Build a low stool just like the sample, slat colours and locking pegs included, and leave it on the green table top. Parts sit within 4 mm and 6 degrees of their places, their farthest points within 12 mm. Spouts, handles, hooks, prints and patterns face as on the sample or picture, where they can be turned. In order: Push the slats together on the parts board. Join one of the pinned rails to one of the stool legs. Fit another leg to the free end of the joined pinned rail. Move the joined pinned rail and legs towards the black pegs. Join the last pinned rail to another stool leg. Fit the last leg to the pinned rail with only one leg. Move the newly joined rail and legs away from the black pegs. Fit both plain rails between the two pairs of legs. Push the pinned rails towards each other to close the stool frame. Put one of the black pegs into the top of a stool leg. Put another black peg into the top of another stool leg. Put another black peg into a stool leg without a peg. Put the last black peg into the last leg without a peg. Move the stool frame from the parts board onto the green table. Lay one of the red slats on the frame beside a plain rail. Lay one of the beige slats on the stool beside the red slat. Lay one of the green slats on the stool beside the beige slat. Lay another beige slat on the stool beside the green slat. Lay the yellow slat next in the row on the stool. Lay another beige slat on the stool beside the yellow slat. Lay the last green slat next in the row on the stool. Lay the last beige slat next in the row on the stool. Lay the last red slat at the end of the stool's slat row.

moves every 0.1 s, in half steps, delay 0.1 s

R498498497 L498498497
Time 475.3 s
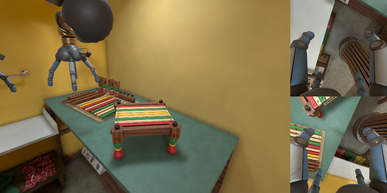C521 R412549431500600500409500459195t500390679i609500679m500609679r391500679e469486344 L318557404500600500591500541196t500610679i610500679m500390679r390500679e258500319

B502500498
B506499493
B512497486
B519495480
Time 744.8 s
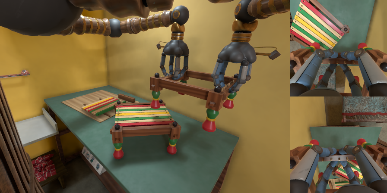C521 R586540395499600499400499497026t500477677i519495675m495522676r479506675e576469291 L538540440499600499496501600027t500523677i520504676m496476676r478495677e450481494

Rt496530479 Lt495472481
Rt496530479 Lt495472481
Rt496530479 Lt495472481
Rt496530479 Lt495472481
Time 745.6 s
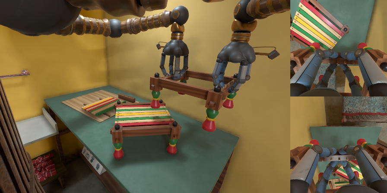C521 R588540393499600499400499497026t500477677i519495675m495522676r479506675e576469289 L540540438499600499496501600027t500523677i520504676m496476676r477495677e452481493

R508496498t496530479 L509496500t495472481
R516496505t496530479 L516496505t495472481
R526498510500500500500t496530479m524466474 L526498510t495472481
R539500513t496530479 L540502514t495472481
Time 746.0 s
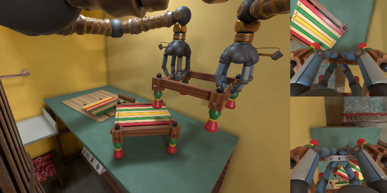C521 R592541393499600499400499498026t500477677i519495675m495522676r479506675e576470290 L544540438498600499496500600027t500523677i519504676m496476676r477495677e455481491

R551502513498500501500t496530479e503508535 L551504517498502501500t495472481
R555502513t496530479e503504537 L557504516t495472481
R555502513t496530479e503504542 L555502517499502498500t495472481
R548500512t496530479 L547500515t495472481
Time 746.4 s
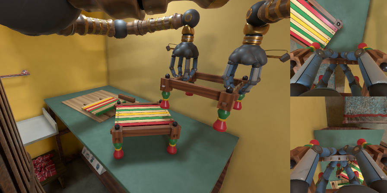C521 R604543396497600498400497498026t500477677i519495675m495522676r479506675e577472297 L556543442497600498497502600027t500523677i520504676m496476676r477495677e463482485

R538498511499500498500t496530479 L537498514t495472481e534496474
R524496507t496530479 L525496509499502498500t495472481e527494478
R514496504t496530479 L513496507t495472481
Rt496530479 L504494503t495472481
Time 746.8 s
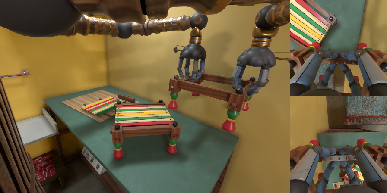C521 R613544398497600498400497499026t500477677i519495675m495522676r479506675e577473301 L565544444497600497497502600027t500523677i520504676m496476676r477495677e468481481

R497492499t496530479 Lt495472481
R497492499t496530479 Lt495472481
Rt496530479 Lt495472481
Rt496530479 Lt495472481
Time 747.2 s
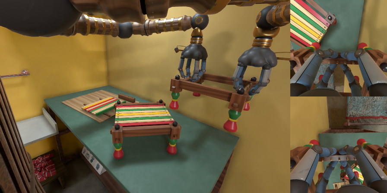C521 R613544398498600498400498499026t500477677i519495675m495522676r479506675e577473301 L565544445498600498497502600027t500523677i519504676m496476676r477495677e468481481

Rt496530479 L497496502t495472481
R499496503t496530479 L499498503t495472481
R505500504t496530479 L503500505t495472481
R510506510t496530479 L509504511t495472481
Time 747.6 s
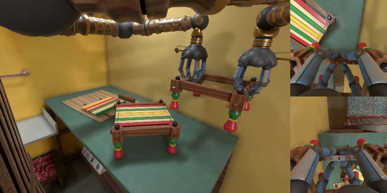C521 R614545399498600498400498499026t500477677i519495675m495522676r479506675e577473302 L566545445498600498497502600027t500523677i519504676m496476676r477495677e468482481

R515510515t496529479 L513510516t495472481
R515514515t496529479 L513514516t495472481
R513518511t496529479 L511516512t495472481
R507526505502498499500t496529479e500518521 L506526506502500499500t495472481
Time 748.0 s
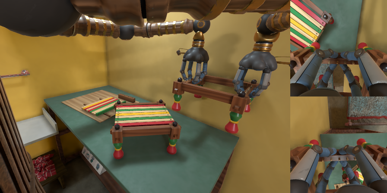C521 R618550402497600498400497499025t500477677i519495675m495522676r479506675e577476307 L570549448498600498497502600027t500523677i519504676m496476676r477495677e471484479

R501534502t496529479e501524518 L499536503t495472481
R497540499t496529479e502530515 L496540500t495472481
R496542500t496529479e500526516 L494542501500502500500t495472481
R496540500t496529479 L494542501t495472481
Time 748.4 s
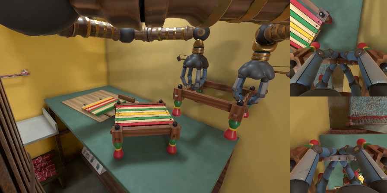C521 R619560402497600498400497498025t500477677i519495675m495522676r479506675e577481308 L571559448497600498497502600027t500523677i519504676m496476676r477495677e471489478

R495540498t496529479 L494542501t495472481
R497540499t496529479 L496542500t495472481e506524490
R497538499t496529479 L496540500t495472481e508522489
R496536497t496529479 L496536500t495472481e508520489
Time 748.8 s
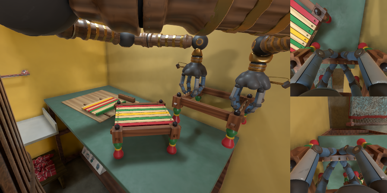C521 R619570402497600498400497498025t500477677i519496675m495522676r479506675e577487308 L571569449498600498497502600027t500523677i520504676m496476676r477495677e471494477

R496530497t496529479 L495532498t495472481e508520489
R497518499t496529479 L496520500t495472481e506516490
R496508500t496529480 L494508501t495472481e509512491
Rt496529480 L494500501t495472481e510502492
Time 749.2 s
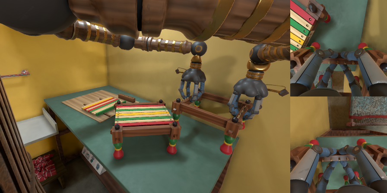C521 R619577402497600498400497498025t500477677i519496675m495522676r479506675e577490309 L571576449497600498497502600027t500523677i520504676m496476676r477495677e471498477

Rt496529480 Lt495472481
Rt496529479 Lt495472481
Rt496529480 Lt495472481
Rt496529480 Lt495472481
R497496499t496529480 L496496500t495472481
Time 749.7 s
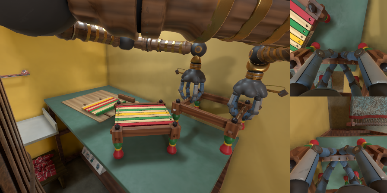C521 R619577402498600498400497498025t500477677i519496675m495522676r479506675e577490308 L571576449498600498497502600027t500523677i520504676m496476676r477495677e471497477

R497500499t496529480 L496502500t495472481
R497508499t496529480 L496508500t495472481
R497516499498498501500t496529480 L496514500t495472481
R497520499t496529480 L496520500498500501500t495472481
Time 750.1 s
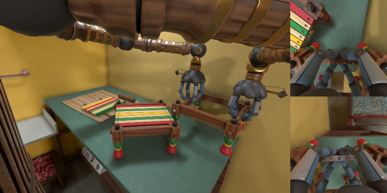C521 R619579402497600498400497498025t500477677i519496675m495522676r479506675e577492309 L571578449498600498497502600027t500523677i520504676m496476676r477495677e471499477

R496522500t496529480 L494524501t495472481
R496522500t496529480 L494522501t495472481
R496522497t496529480r530474477e497514520 L496522500t495472481
R496522497t496529480e496516518 L496522500t495472481
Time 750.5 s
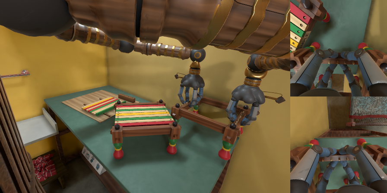C521 R619585402497600498400497498025t500477677i519496675m495522676r479506675e576496311 L571585449497600497497503600027t500523677i520504676m496476676r477495677e471503475

R497522499t496529480e495518516 L496524500t495472481
R497520499t496529480e495518516 L496522500t495472481
R497514499t496529480e496514518 L496516500t495472481
R496510497t496529480e496512514 L495510498t495472481
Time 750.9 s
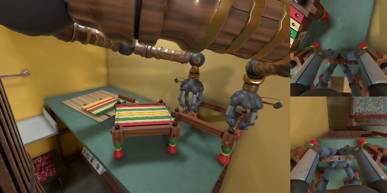C521 R619592402497600497400497498025t500477677i519496675m495522676r479506675e576499311 L571591449497600497497503600027t500523677i520504676m496476676r477495677e471506474

R496506497t496529480e497512515 L495508498t495472481
R496504497t496529480e497510515 L496504500t495472481
R497502499t496529480e497508515 L496502500t495472481
R497500499t496529480e498508517 L496500500t495472481
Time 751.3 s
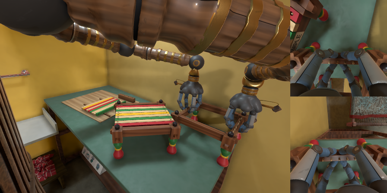C521 R619594402497600497400497498025t500477677i519496675m495522676r479506675e575500312 L571594448497600497497503600027t500523677i520504676m496476676r477495677e471507474

Rt496529480e497506511 Lt495472481
Rt496529480 Lt495472481
Rt496529480 Lt495472481
Rt496529480 Lt495472481
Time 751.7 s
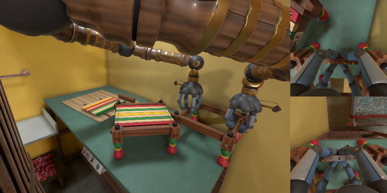C521 R619594402497600497400497498025t500477677i519496675m495522676r479506675e575500312 L571594448497600497497503600027t500523677i520504676m496476676r477495677e471507474

R497494499t496529480 L497494499t495472481
Rt496529480 Lt495472481
Rt496529480 Lt495472481
R496494500t496529480 Lt495472481
R496492500t496529480 Lt495472481
Rt496529480 Lt495472481
Rt496529480 Lt495472481
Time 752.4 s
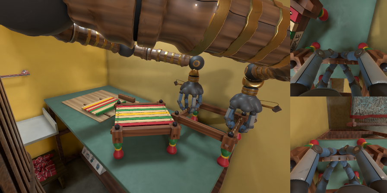C521 R619594402497600497400497498025t500477677i519496675m495522676r479506675e575500312 L571594448497600497497502600027t500523677i520504676m496476676r478495677e471507474

Rt496529480 Lt495472481
Rt496529480 Lt495472481
R497498499500500500500t498517490i481512488m513477486r519486488 L496498500500500500500t497484491i480489488m511523486r523513486
R496500497t500502499i498501499m501498499r502498499 L494500501t500498499i498499499m501502499r502502499
R495502498500500500500t500499500i501500500m500501500r499500500 Lt500501500i501500500m500499500r499500500
Rt500499500i502501500m501502500r499499500 Lt500501500i502499500m501499500r499501500
Rt500499499i502501500m502502500r499499500 Lt500502500i502499500m502499500r499501500
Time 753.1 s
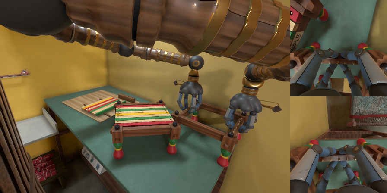C521 R619594402497600498400497499029t500475677i520494675m493523677r477507676e575500312 L570594448497600497496503600031t500525678i520505676m494474677r475493677e471507474

Rt500498499i503502500m502502500r498499500 Lt500502500i503499500m502498500r499502500
Rt500490501i513503502m504510501r490496501 Lt500509500i513497501m504490501r491504500
Rt500484502i520505503m505516502r483495502 Lt500515500i518496502m505483501r484505501
R497492499t500488502i516504503m505515502r485494503 L497492502t500511501i514497502m506483502r483506501
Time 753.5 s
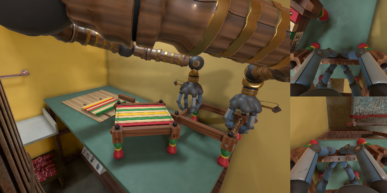C521 R619595402497600497400497498042t500468677i528497676m496530677r471505676e575500312 L570594448497600497497502600043t500531678i528503677m497469677r470496677e471507474

R497480499499500498500t500495501i508502502m503507501r493496502 L496480500m502493501r492503501
R496466500 L496468500i503499501m500501501r499501501
R496456500t500501500 L497458499
R493452504 L488454500500496500500
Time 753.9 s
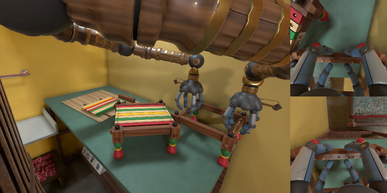C521 R619590402497600497400497498061t500460679i540499679m500540679r460500679e576497311 L570589449497600498497502600062t500540679i539500679m500459679r459500679e471505475

R484454511500496500500e501474511 L469454499500490500500m500501500r501500500
R468462525500490500500i500501500 L441460501502480499500e459486541
R450470542502484499500 L407472501503470498500e434494558
R435478552502480499500 L385482500503462498500e418504562
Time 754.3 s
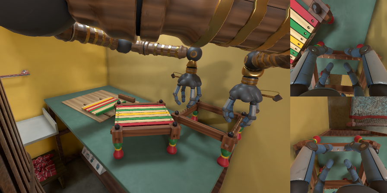C521 R614581406498600497400498493060t500460679i540500679m500540679r460500679e576492312 L561580449499600499485501599060t500540679i539500679m500460679r460500679e460502485

R430482555501478497500 L377484497502458499500e410512557
R429484558503478498500 L378484495502458499500e414512548
R429484558503478498500 L379486492503456501500e418510541
R426484560502478499500 L379486488503456501500e421510535
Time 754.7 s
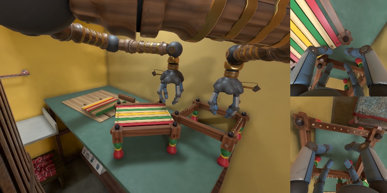C521 R599578419500600499403500477060t500460679i540500679m500540679r460500679e576490319 L535577448502600502455499589060t500540679i539500679m500460679r460500679e439503498

R421482564503476501500 L380484487504456500500e424510528
R415482570504476500500 L380484487505454502500e429510524
R412482572504476500500 L381484484504452503500e433510519
R414482568503478501500 L389484482504454503500
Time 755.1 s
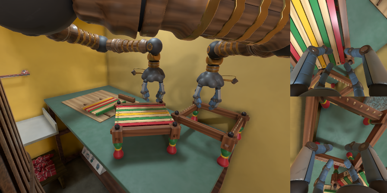C521 R582574434501600501409501459060t500460679i540500679m500540679r460500679e573489331 L509573446502600506426497568060t500540679i539500679m500460679r460500679e422505504

R420484563503480501500 L403486483504460503500
R436488549503484501500 L423488486504468503500e466478512
R456492532503490501500 L450492489501478502500e481462511
R477494515503494501500 L475496491501488502500e494474506
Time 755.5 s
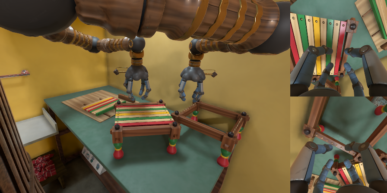C521 R566571447500600502415502447060t500460679i540500679m500540679r460500679e570489342 L489570443500600510410496544060t500540679i539500679m500460679r460500679e412502507

L490498494e501490502
L498498497
hold
hold
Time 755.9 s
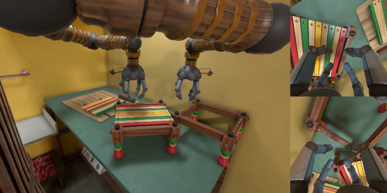C521 R564571449500600503416502445060t500460679i540500679m500540679r460500679e570489342 L487570442500600510409496541060t500540679i539500679m500460679r460500679e412500507

B500502503
B501510514
B501522530
R492498507 B501533545
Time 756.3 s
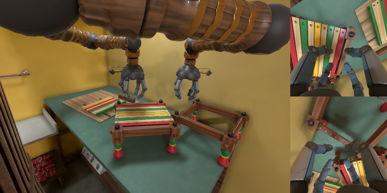C521 R560571454499600504418502443060t500460679i540500679m500540679r460500679e567489353 L483570446499599510408495539060t500540679i539500679m500460679r460500679e402500510

B501541556
B501546563
B501548566
B501546564
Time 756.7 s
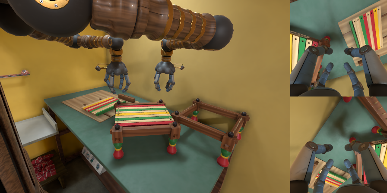C521 R524571495499600503430502429060t500460679i540500679m500540679r460500679e549489398 L450570473497600509402495521060t500540679i539500679m500460679r460500679e357500521

B501540557
B501532546
B501522532
B500511516
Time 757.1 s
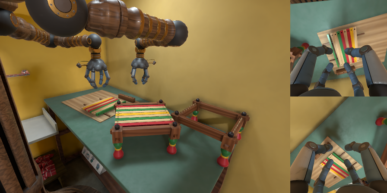C521 R486571524499600503442502418060t500460679i540500679m500540679r460500679e530489428 L417570490496600508400496505060t500540679i539500679m500460679r460500679e323501523

hold
hold
hold
hold
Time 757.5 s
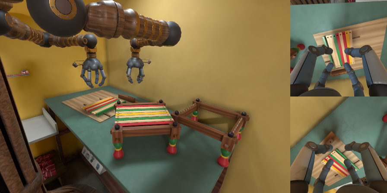C521 R484571526499600503443502418060t500460679i540500679m500540679r460500679e529489429 L415570491496600509400495504060t500540679i539500679m500460679r460500679e321500523

hold
hold
hold
hold
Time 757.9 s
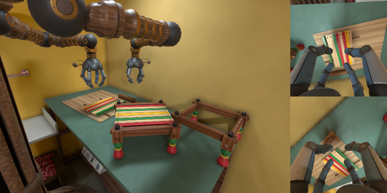C521 R483571527499600503444502417060t500460679i540500679m500540679r460500679e529489430 L414570492496600509400495504060t500540679i539500679m500460679r460500679e320500523

hold
R501504497 L501504497
R499518498e496522505 L499518498e502520499
R498534497e496538505 L499534498e502536499
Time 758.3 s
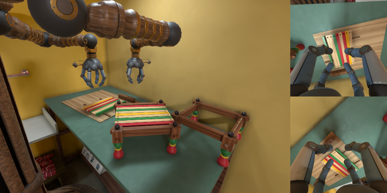C521 R483572526499600503443502418060t500460679i540500679m500540679r460500679e529491430 L414571491496600509400495504060t500540679i539500679m500460679r460500679e320502522

R501546497e496548505 L499546498e502544499
R501542497e496546505 L501544497e502544499
R501536497e496542505 L501536497e503540501
R501536497e496542505 L501536497e503540501
